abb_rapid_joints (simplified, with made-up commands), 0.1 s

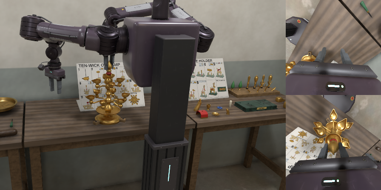R joints 116 -10 -104 83 -74 27 149, 410 132 1098, 1 0 -100, -58 81 0, 35. L joints 114 73 -129 101 -73 4 60, 432 416 973, 0 0 -100, 83 56 0, 48. Torso joints 810. Base. Camera -1130 516 1536, 87 -34 -35, -34 -94 6
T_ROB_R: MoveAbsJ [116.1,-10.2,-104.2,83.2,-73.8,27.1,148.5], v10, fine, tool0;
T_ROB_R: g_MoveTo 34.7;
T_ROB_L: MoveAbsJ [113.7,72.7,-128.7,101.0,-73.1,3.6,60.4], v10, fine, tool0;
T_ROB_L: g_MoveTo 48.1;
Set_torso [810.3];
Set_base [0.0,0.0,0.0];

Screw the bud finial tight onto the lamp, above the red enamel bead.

T_ROB_R: MoveAbsJ [116.3,-9.9,-104.8,83.7,-72.8,27.3,160.2], v30, fine, tool0;
T_ROB_R: g_MoveTo 49.7;
T_ROB_L: MoveAbsJ [113.7,72.6,-128.8,100.9,-73.1,3.6,60.4], v10, fine, tool0;
Set_base [-0.1,0.0,0.0];
